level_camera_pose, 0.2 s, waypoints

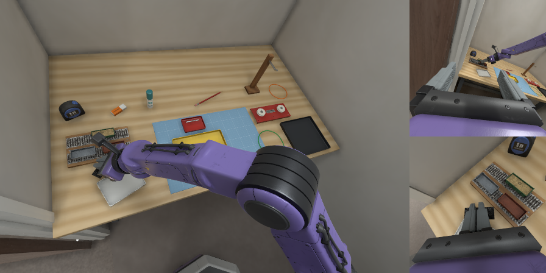R -190 634 218, -65 75 16, 24 1 97, 7. L -146 467 -257, -31 7 95, 93 -20 31, 94. Camera 719, 19 86 48, 98 -21 0
R452659304435575516524501597007 L464617186469507595593480531094

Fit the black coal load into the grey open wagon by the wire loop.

R449658306440575528543501590000
